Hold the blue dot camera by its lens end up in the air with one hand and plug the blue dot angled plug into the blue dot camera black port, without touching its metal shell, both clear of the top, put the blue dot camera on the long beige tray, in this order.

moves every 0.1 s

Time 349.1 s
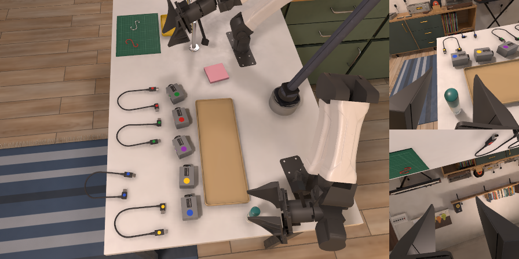C561 R474687447411533469530493405075 L530690299407537506515525596075

hold
R500498499501500499500 L500497500
R500494498502500498500 L500491500
R499487496505499496500 L500478502500500499500
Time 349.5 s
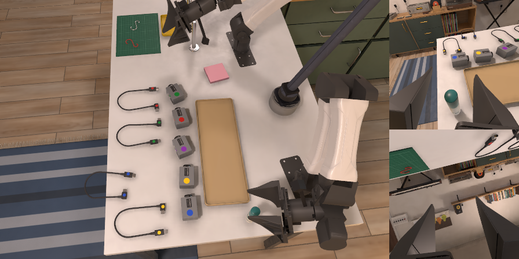C561 R474687447412535469530493405075 L530688299407537506516524596075

R500480495508499494500 L500465507499501498500
R503478497511498492500 L500458514498503496500
R505481501512497490500 L501460522498506493500
R506487507513497489500 L501468525497509490500
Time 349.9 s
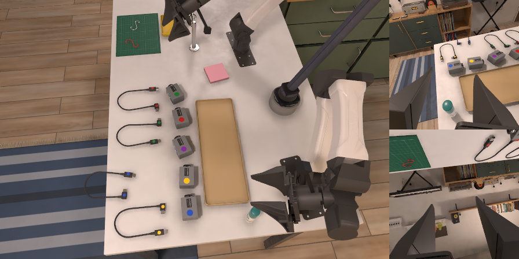C561 R475679446418550473533504406075 L530672306411544511523523594075

R505491511512496489500 L501477523495511487500
R503493514512496488500 L499488517494512486500
R499494516511496488500 L497495510494513486500
R494494519510495487500 L495502504494514486500
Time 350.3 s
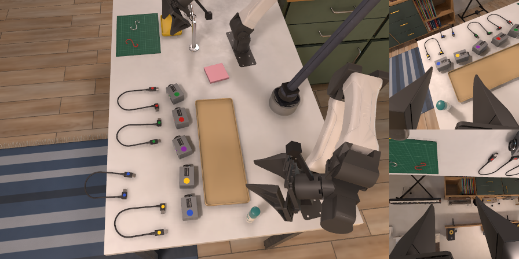C561 R476676452428566478540512409075 L529668312423560523544523587075

R491495522509494487500 L493506500494514486500
R489495519507495489500 L491509497493514486500
R491497513505497492500 L489511495493514487500
R494498507503498496500 L486513493493515487500
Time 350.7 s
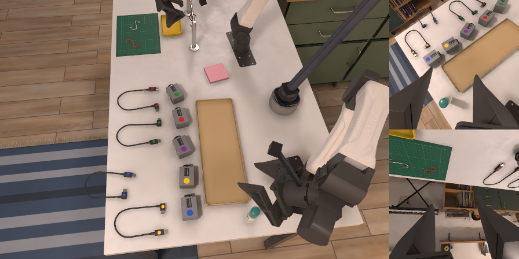C561 R472675458439577481546515413075 L526671312441574532564519574075

L485515493492515488500
R499499501 L483517492491515489500
L480519491491515490500
L477521491492516490500
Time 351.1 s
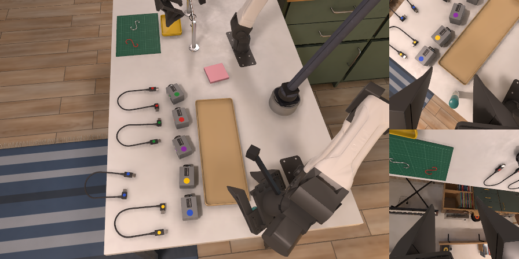C561 R472675458440577481547515413075 L521676309458584536579514559075

L476522492492516490490
L474524493492516491500
L472526493493516491500
L470527494493516491500
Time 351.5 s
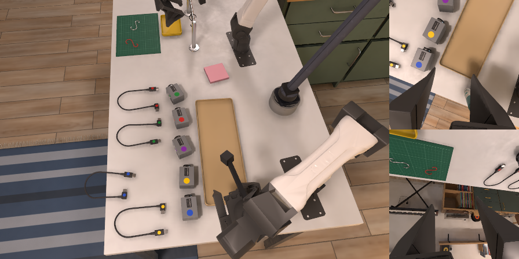C561 R472675458440577481547515413075 L512685307479591536592506538065

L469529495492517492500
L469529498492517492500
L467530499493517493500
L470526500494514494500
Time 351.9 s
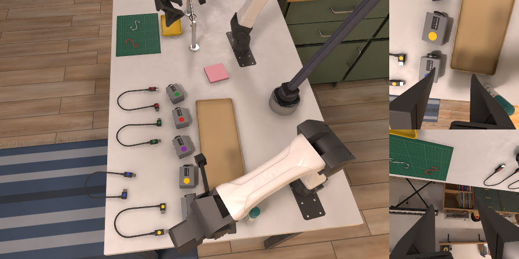C561 R472675458440577481547515413075 L501695306498595530599497515065

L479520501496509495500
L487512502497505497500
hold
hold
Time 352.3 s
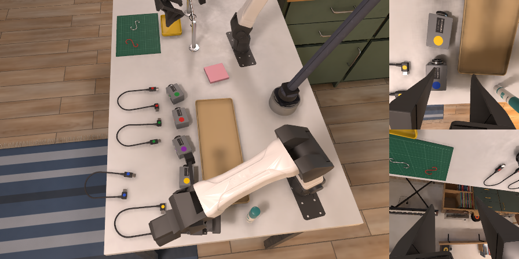C561 R472675458440577481547515413075 L497700307507596527600491504065

hold
hold
L491502496
L489502495498496502500
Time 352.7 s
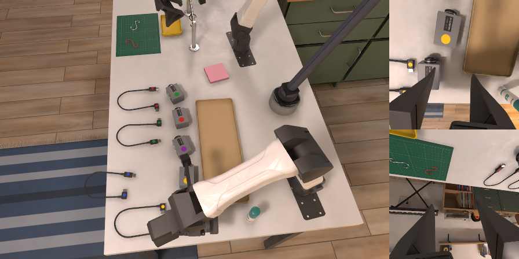C561 R472675458440577481547515413075 L497700307507596527600491504065

L485503494498495503500
L484503494498495503500
L483503495499495503500
L483503495499495502500
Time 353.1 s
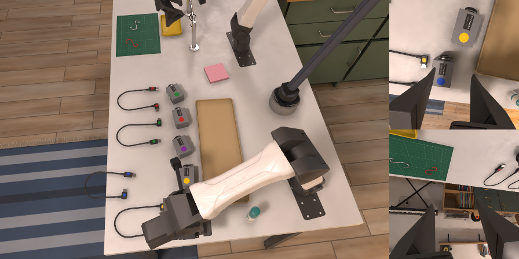C561 R472675458440577481547515413075 L493701305504597526599494509065

L483503495499495502500
L482503494499495503500
L483503495499495503500
L483503495499495503500
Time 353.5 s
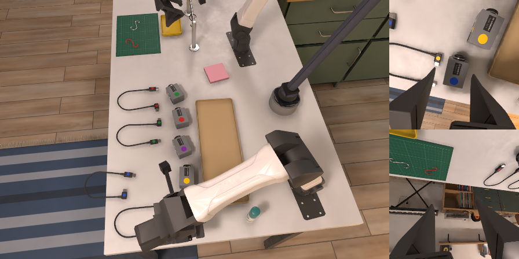C561 R472675458440577481547515413075 L487702304500597525599496514065

L486504497500496502500
L488505498500497502500
L491506500500498501500
L493507502500498501500
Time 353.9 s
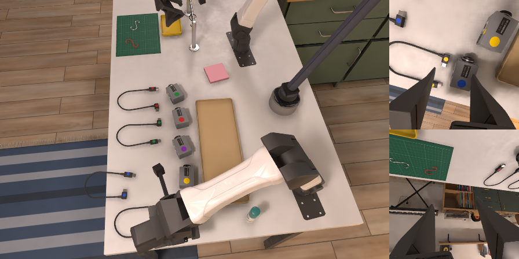C561 R472675458440577481547515413075 L483703303498597524598498518065

L496507502
L498507502
L499506502
L500506502
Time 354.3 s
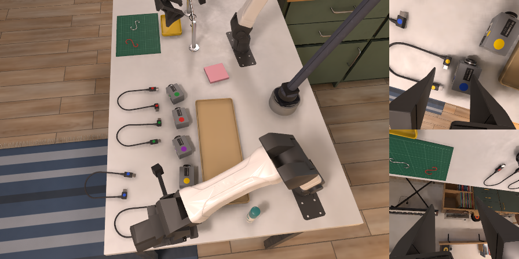C561 R472675458440577481547515413075 L482705303496597524598499519065

hold
hold
hold
L504503503502502498500
L509505505502504497500
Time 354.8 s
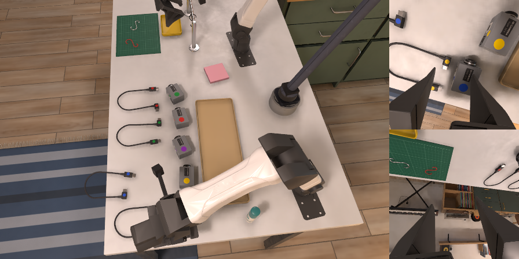C561 R472675458440577481547515413075 L482706303497597524598498518065

L513505508503506496500
L514505507503506495500
L512504506503505496500
L509503504502503497500
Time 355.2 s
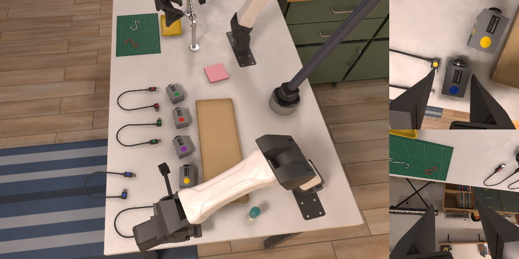C561 R472675458440577481547515413075 L487707306504596528599493511065

hold
hold
hold
L502506502
L502511502501501499500
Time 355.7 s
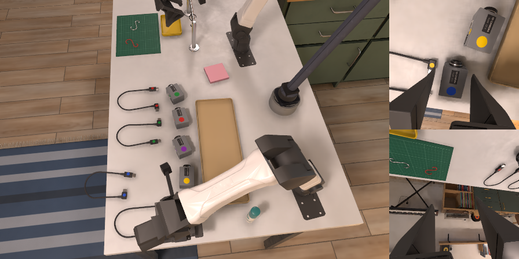C561 R472675458440577481547515413075 L488708306505596528599492510065

L502514503
L501514503
L502511502
L501508502
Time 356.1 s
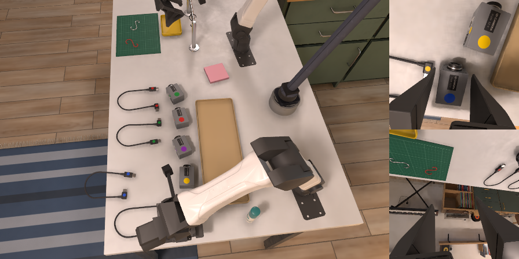C561 R472675458440577481547515413075 L489712307506596528599491509065

L500506502
hold
hold
hold
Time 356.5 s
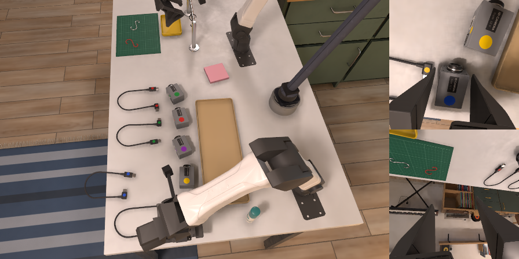C561 R472675458440577481547515413075 L489713307506596528599491509065

L501502501501500500460
L501502501501500500460
L500501502500501500460
L500501502500500500460
L500501500500500500490
L500501500500500500490
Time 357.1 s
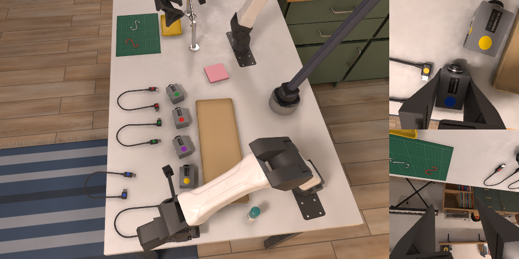C561 R472675458440577481547515413075 L489713307506596529599491509045

L500497501500500500490
L500489502
L498476506500501500500
L493459514499503501500
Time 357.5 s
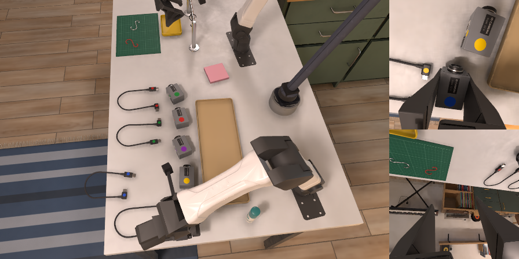C561 R472675458440577481547515413075 L490711308508595530599489508045

L489451524498505503500
L487452534498506504500
L483460540499506505500
L476467543498507508500
